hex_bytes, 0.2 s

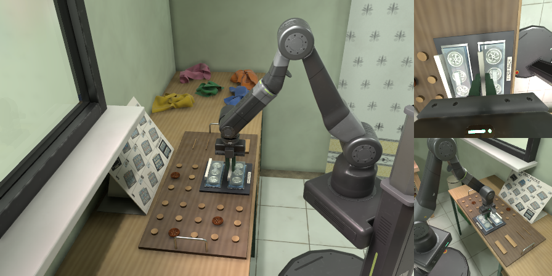R 51 873 1156, 0 100 1, 99 0 -16, 10. Base. Camera 938, -3 53 84, 100 5 0

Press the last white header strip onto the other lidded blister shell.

80080380C800800800FFF800800800
